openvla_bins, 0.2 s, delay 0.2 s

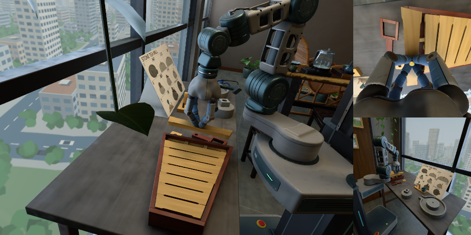R 78 11 748, -10 88 47, -89 14 -44, 10, tips 0 -15 156, 15 0 157, 0 13 157, -14 0 157. Base. Camera 482, 10 -88 -46

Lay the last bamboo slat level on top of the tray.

127 137 131 128 127 127 0 128 128 128 128 128 128 128 128 128 128 128 128 128 128 128
